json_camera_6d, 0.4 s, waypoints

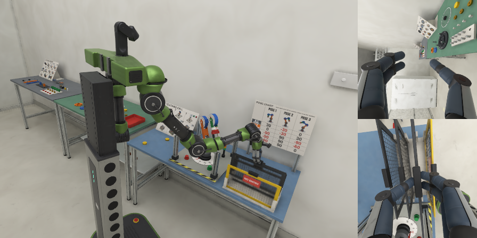R 504 262 1389, 15 95 27, -59 30 -75, 7, tips 0 -12 144, 12 13 146, -12 13 146. L -602 -164 1878, -41 -34 85, -3 93 35, 49, tips 0 34 146, 12 -33 146, -12 -32 146. Base. Camera 1842, 6 -91 -41
{"right": {"position": [0.504, 0.262, 1.389], "rotation": [0.791, 0.046, -0.611, -0.593, 0.303, -0.746], "gripper": 0.007, "thumb": [0.000, -0.012, 0.144], "index": [0.012, 0.013, 0.146], "middle": [-0.012, 0.013, 0.146]}, "left": {"position": [-0.602, -0.164, 1.878], "rotation": [0.910, -0.117, 0.398, -0.034, 0.935, 0.354], "gripper": 0.049, "thumb": [0.000, 0.034, 0.146], "index": [0.012, -0.033, 0.146], "middle": [-0.012, -0.032, 0.146]}, "base": [0.000, 0.000, 0.000]}

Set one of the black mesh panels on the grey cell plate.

{"right": {"position": [0.511, 0.169, 1.347], "rotation": [0.796, 0.045, -0.604, -0.586, 0.306, -0.750], "gripper": 0.000, "thumb": [0.000, 0.019, 0.125], "index": [0.012, -0.012, 0.133], "middle": [-0.012, -0.013, 0.133]}, "left": {"position": [-0.602, -0.164, 1.878], "rotation": [0.910, -0.116, 0.398, -0.034, 0.936, 0.350], "gripper": 0.049, "thumb": [0.000, 0.034, 0.145], "index": [0.012, -0.033, 0.146], "middle": [-0.012, -0.033, 0.146]}, "base": [0.000, 0.000, -0.001]}
